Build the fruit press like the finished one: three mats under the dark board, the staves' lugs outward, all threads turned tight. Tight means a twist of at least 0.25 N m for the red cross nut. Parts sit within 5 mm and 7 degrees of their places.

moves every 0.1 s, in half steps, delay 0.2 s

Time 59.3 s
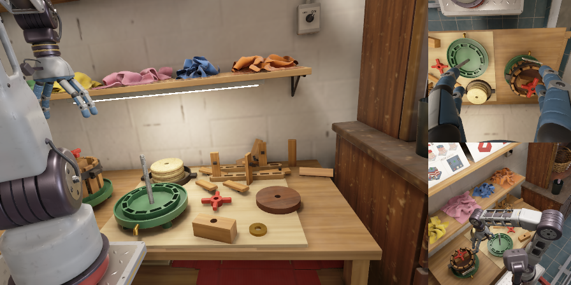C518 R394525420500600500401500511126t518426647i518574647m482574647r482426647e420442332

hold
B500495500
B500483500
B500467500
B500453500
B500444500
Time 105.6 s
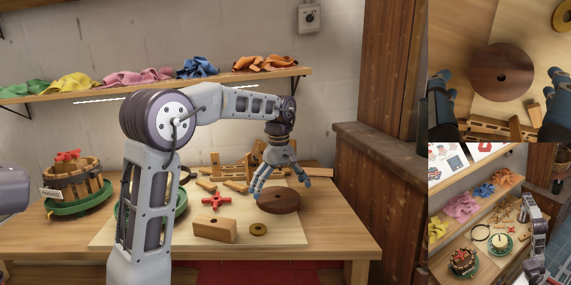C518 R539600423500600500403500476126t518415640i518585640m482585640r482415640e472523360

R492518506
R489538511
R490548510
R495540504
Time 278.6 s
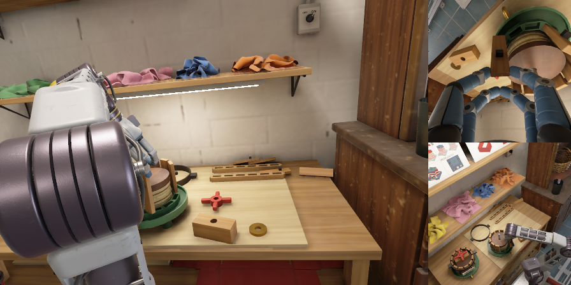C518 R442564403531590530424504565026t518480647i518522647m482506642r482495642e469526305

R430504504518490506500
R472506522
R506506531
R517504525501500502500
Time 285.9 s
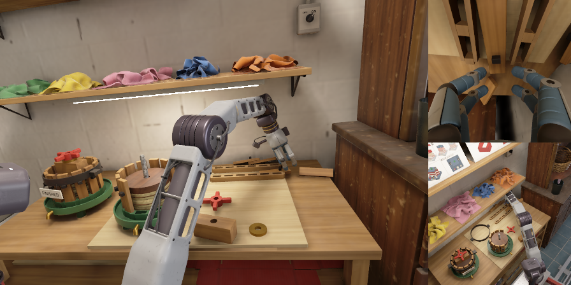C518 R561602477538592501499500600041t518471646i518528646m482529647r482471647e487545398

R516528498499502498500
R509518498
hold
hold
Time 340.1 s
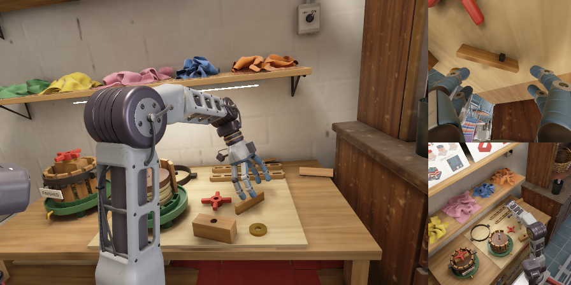C518 R522596424531592476547507588096t518444647i518556647m482555647r482445647e459521358

R511502507499464516500t500507500i500488500m500488500r500512500
R512502509499464516500t500508500i500488500m500488500r500512500
R510502510500464513500t500508500i500488500m500489500r500512500
R512502509501464512500t500508500i500488500m500489500r500512500
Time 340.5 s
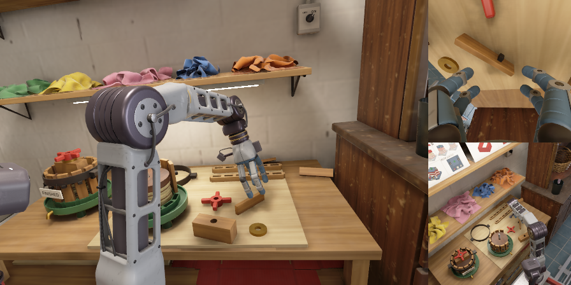C518 R524597426526595483522511597074t518452647i518542647m482542647r482459647e460521358

R511502507503464513500t500508500i500488500m500488500r500512500
R511502507503462513500t500509500i500488500m500488500r500512500
R511504507501462512500t500510500i500493500m500489500r500505500
R510502510503462510500t500511500i500495500m500495500r500505500
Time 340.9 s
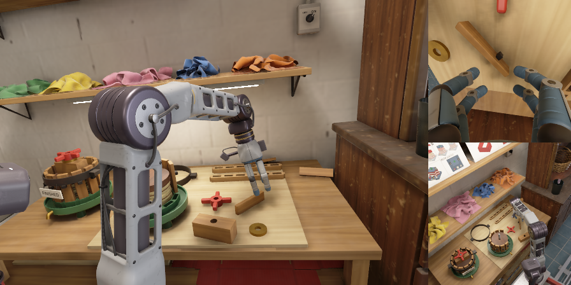C518 R526597428521597490496511599050t518462647i518528647m482528647r482473647e461521358

R512502509503462510500t500511500i500496500m500496500r500504500
R512502509505462509500i500499500m500499500r500501500
R511504507506462508500t500509498i500483495m500483495r500516495
R511504507505462506500t500501500i500499500m500499500r500501500
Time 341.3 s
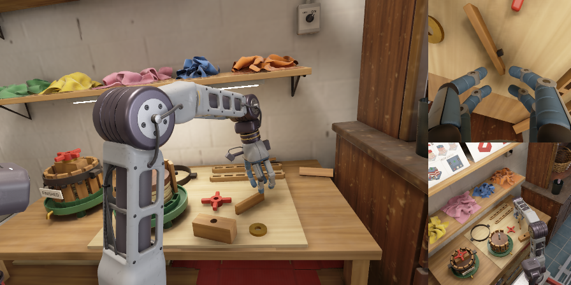C518 R528598430515599497468508595031t518475647i518522647m482522647r482478647e463521358

R511504507505462506500t500502500
R512508509505464506500
R509512508506470505500
R504512505502482503500i500501500
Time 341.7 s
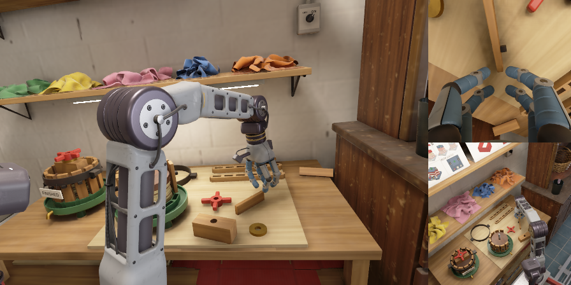C518 R530599432510599504444503583026t518478646i518520646m482520647r482480646e464521358

R501504502501492502500
R500500500
hold
R500502500
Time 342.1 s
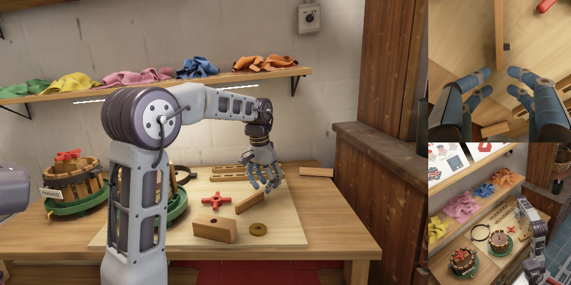C518 R530600433508599506437500578026t518479646i518521647m482521647r482479647e465522358

R497514500500502500500
R496526498501504502500
R497532500
R500530500
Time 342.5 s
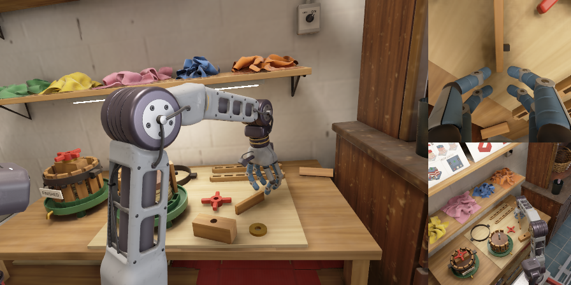C518 R530603432508599507438500579026t518479646i518521647m482521647r482479647e465522358

R501518502
hold
hold
Rt500501500i500498500m500498500r500502500
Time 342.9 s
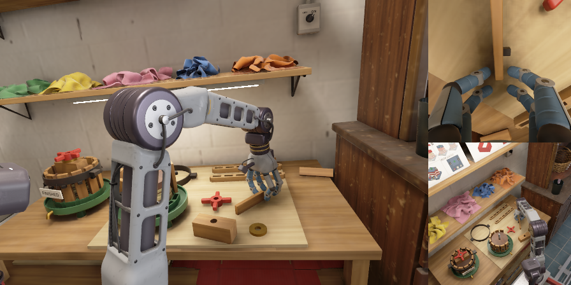C518 R530607433508599507439499579026t518479646i518521647m482520647r482479647e466522359

R500500500t500504500i500495500m500495500r500505500
hold
Rt500504500i500495500m500495500r500505500
Rt500504500i500495500m500495500r500505500
Rt500504500i500495500m500495500r500505500
Rt500504500i500495500m500495500r500505500
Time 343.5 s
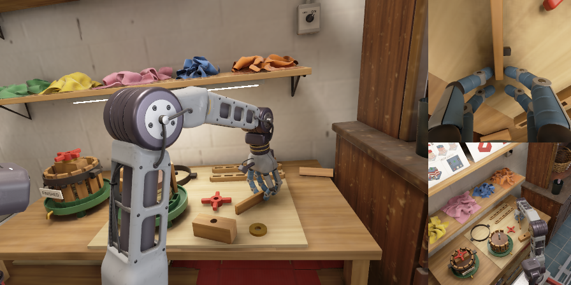C518 R530607433508599507439499579015t518484646i518515647m482515647r482485647e466522359

Rt500504501i500495500m500495500r500505500
Rt500499500i500499500m500494500r500505500
Rm500494500r500506500
Rt500503499i500497499m500498499r500502499
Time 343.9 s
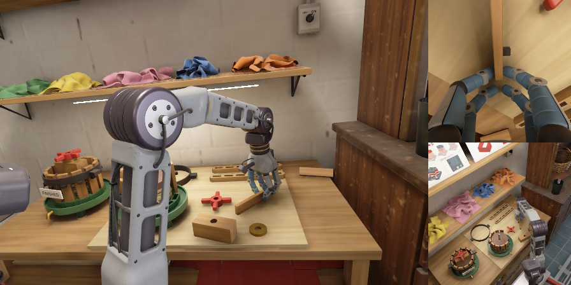C518 R530607432508599507439499579010t518486647i518512647m482509647r482491647e466522359

Rt500506499i500493498m500497498r500503498
hold
hold
R500496500
R496480498
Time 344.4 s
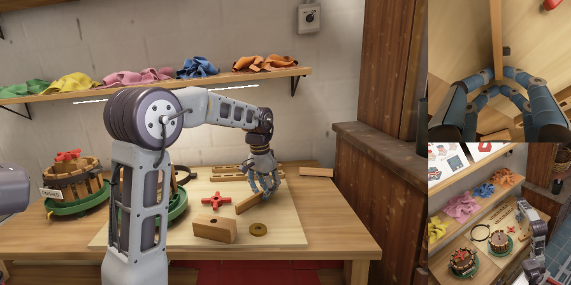C518 R530607432508599507439499579008t518487647i518511647m482507646r482493646e466522359

R491458495
R482442486
R475436481
R468436475502500499500
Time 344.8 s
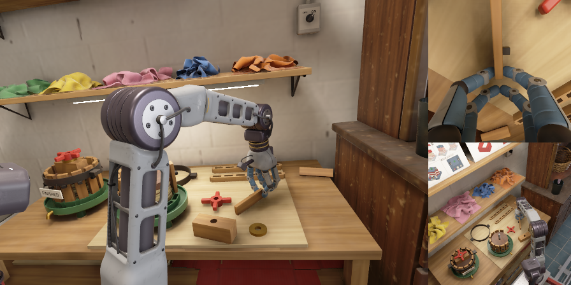C518 R528601432508599507439499579008t518487647i518511647m482506646r482493646e464521356

R462440471
R456448466
R453460463499498498500
R447470458502498496500
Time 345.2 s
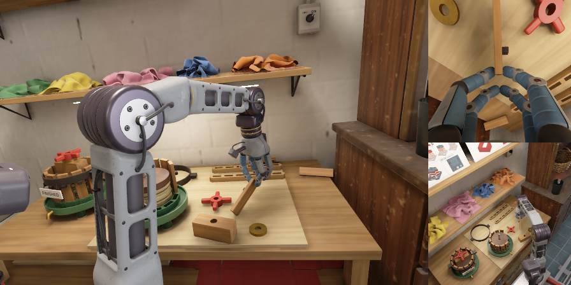C518 R522589426509599508439499579008t518487647i518511647m482506646r482493646e456519348

R444476457504500492500
R449486461507500489500
R459494471510500487500
R469498476512500486500
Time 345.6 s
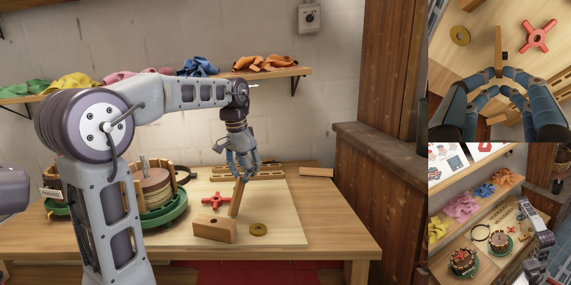C518 R511583418513599510438500579008t518487647i518511647m482506646r482493646e446519335

R474498480513500485500
R477500480512500483500
R478498482512500486500
R483490488507500489500
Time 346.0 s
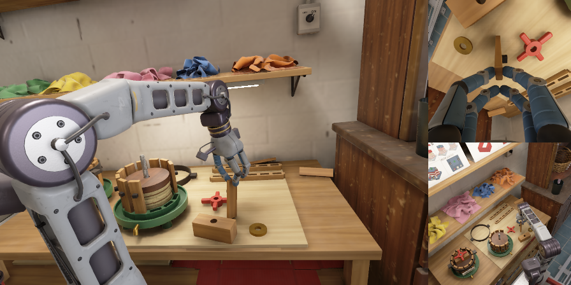C518 R505582413523596518438500579008t518487647i518511647m482506646r482493646e438520322

R491480495505500494500
R496484498
hold
hold
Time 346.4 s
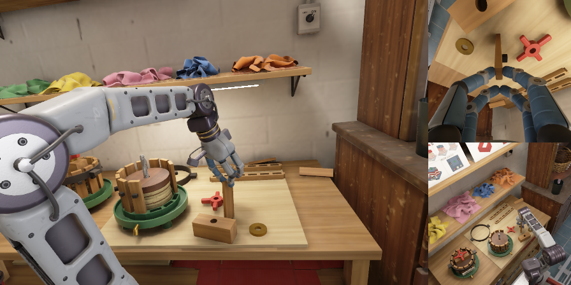C518 R502579411530593523438500579008t518487647i518511647m482506646r482493646e435522316

Rt500506498i500492497m500496498r500505498
R500496500500502500500t500509496i500487494m500491496r500510496
R494478499501510504500t500513494i500481491m500485492r500515492
R488460497504524512500t500513494i500480490m500485492r500515492
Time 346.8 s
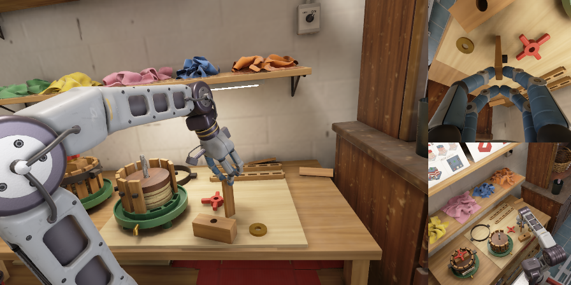C518 R502579411530593523438500579008t518487647i518511647m482506646r482493646e435522316

R475458491508546519500t500514494i500480490m500484492r500516492
R465466487509564528500i500479490m500484492
R456476486509576531500t500515493i500478489m500483491r500517491
R455484484507580532500t500516493i500476488m500481490r500519490
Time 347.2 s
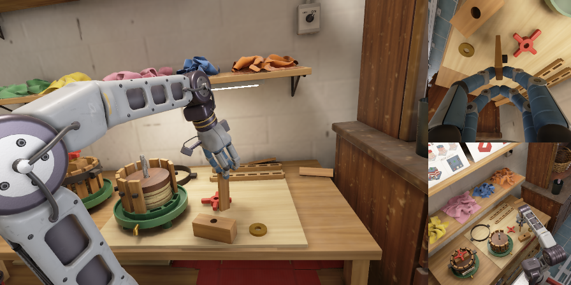C518 R499573410526594520458492590007t518488647i518511647m482506645r482495645e436522316

R455490484505582529500t500517492m500480489r500520489
R456492483502584529500
R455492484501584527500
R455492484498584527500
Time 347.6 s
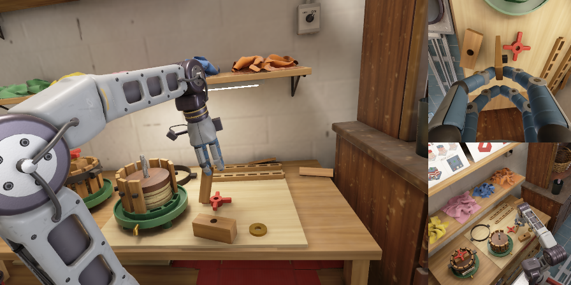C518 R489569406515598514515484598006t518489647i518511647m482505645r482495645e437522316

R456492483495586526500
R458492485493586523500
R456492486490586520500
R455494484488584520500
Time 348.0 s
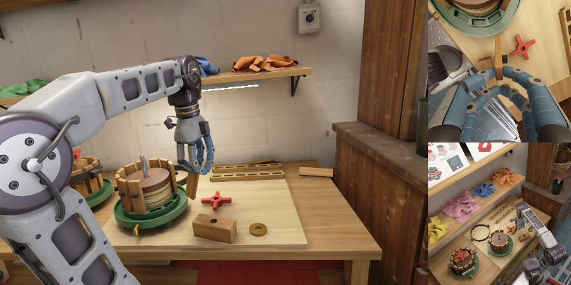C518 R480568403503600507570493571006t518489647i518511647m482505645r482495645e438522316

R455494484486584518500
R456492483484586518500
R455492484481586515500
R458494485478584514500
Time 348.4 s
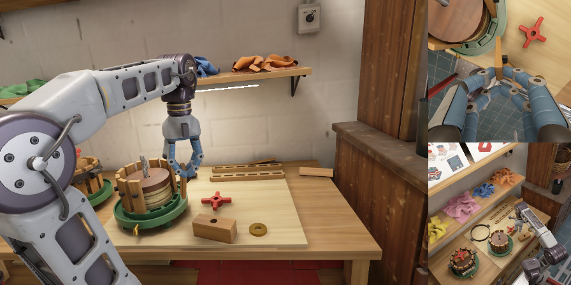C518 R470566399492600500598508520006t518489647i518511647m482505645r482495645e439522316

R456494486477584513500
R456492486474584512500
R452494487470584511500
R453496491468582507500
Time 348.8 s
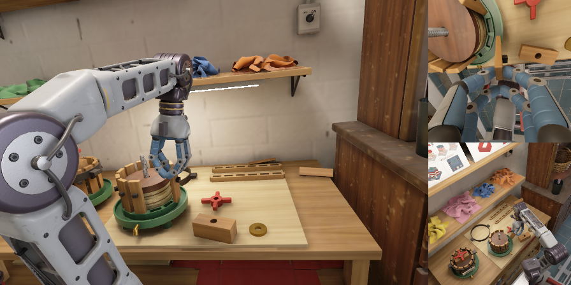C518 R461565396480598493590515460006t518489647i518511647m482505645r482495645e439522315

R451498503467576506500
R453500514471566505500
R459506529480544503500
R468510537491522502500
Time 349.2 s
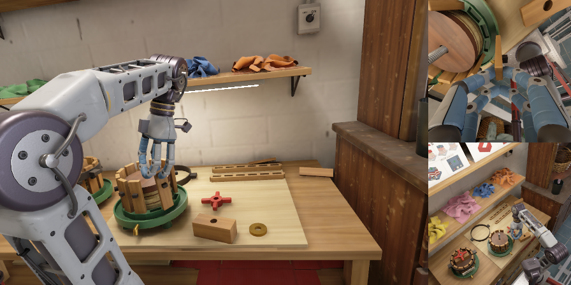C518 R451564395470594486554505416006t518489647i518511647m482505645r482495645e442521317

R482508529
R494502512500502500500
hold
hold
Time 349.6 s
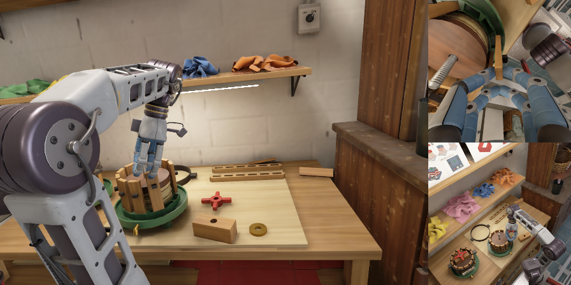C518 R445565401467593484541499409006t518489647i518511647m482505645r482495645e444520321

R492502509498502501500
R485504517497506502500
R485506517
R491506512
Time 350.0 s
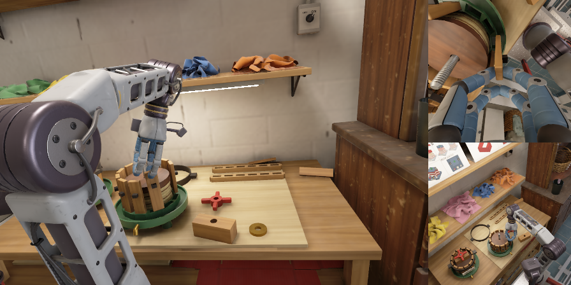C518 R444566402466593484540499408006t518489647i518511647m482505645r482495645e445520322

R497506505
hold
R500504500
R500508500
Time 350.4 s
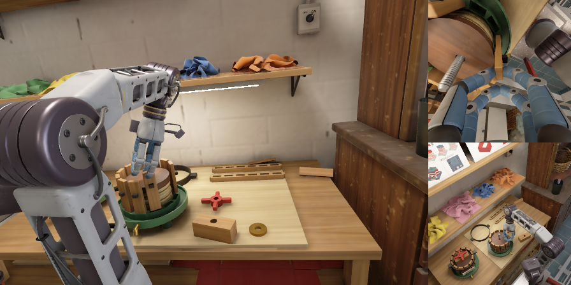C518 R443567404465592484538498408006t518489647i518511647m482505645r482495645e446520323

R500512500
R502516499
R502516499
R500514500
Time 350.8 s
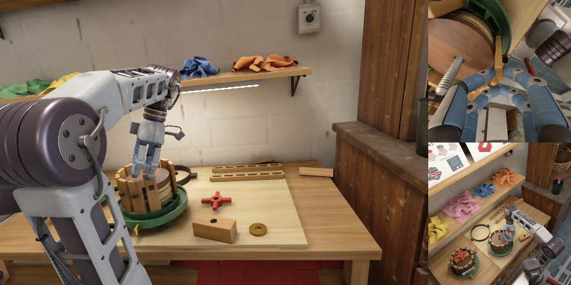C518 R443569404465592484539499408006t518489647i518511647m482505645r482495645e445520323

R500508500
hold
hold
hold
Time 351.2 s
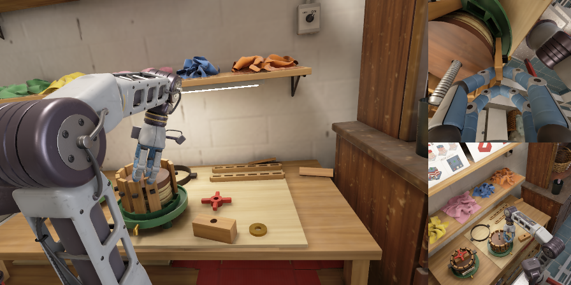C518 R443571404465592484539498408006t518489647i518511647m482505645r482495645e445520323

Rt500509496i500487495m500490495r500510495
Rt500501500i500499500m500499500r500501500
Rt500499500i500501500m500501500r500499500
hold
Rt500499499i500500499m500500499r500499499
Ri500500499m500501499
Rt500495500i500505500m500505500r500495500
Rt500493500i500507500m500510501r500490501
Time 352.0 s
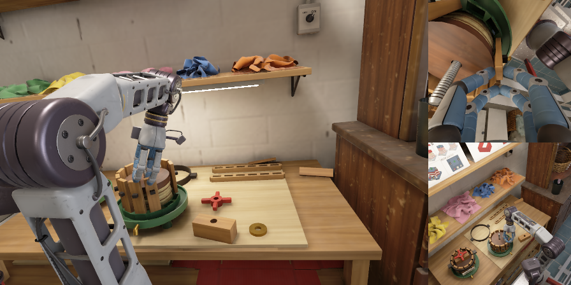C518 R443571404465592484538499408011t518486647i518513647m482507645r482493645e445520323

Ri500506500m500510501r500490501
Rt500498500
Rt500501500r500496501
hold
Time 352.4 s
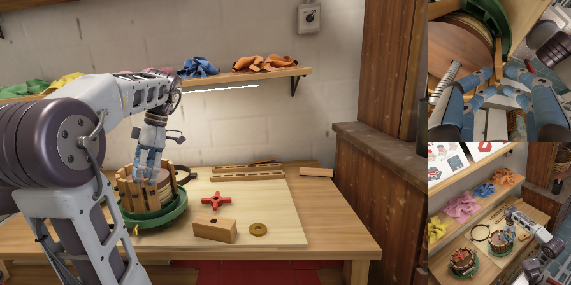C518 R443571404465592484538499408023t518480647i518519647m482516646r482484646e445520323

R500490500
R498472501
R505464503
R518474506
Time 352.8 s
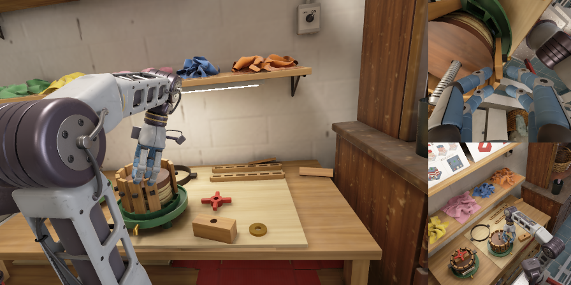C518 R443570404465592484538499408023t518481647i518519647m482518646r482481647e445520323

R538488513
R559496520m500501501
R565500525
R560500522m500501500
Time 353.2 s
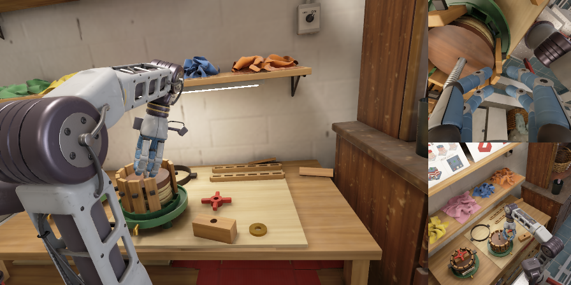C518 R448565406465592484538499408023t518481647i518519647m482518646r482481647e445519328

R542500515
hold
hold
hold
